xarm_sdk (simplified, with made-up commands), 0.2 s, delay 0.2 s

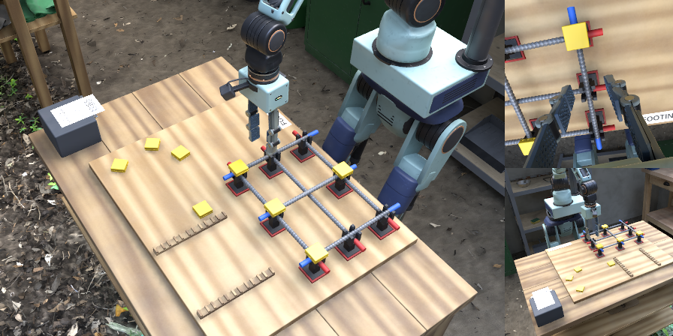R 471 18 981, -1 1 -100, 8 -100 -1, 48. Base. Camera 1027 765 1893, -39 -55 -73, -82 57 0
arm.set_servo_cartesian([471.3, 17.9, 981.2, -179.5, 0.4, 4.4])
arm.set_gripper_position(296)
base.move(0.0, 0.0, 0.0)

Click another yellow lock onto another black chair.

arm.set_servo_cartesian([536.2, -62.1, 971.0, -179.8, 0.0, 7.3])
arm.set_gripper_position(321)
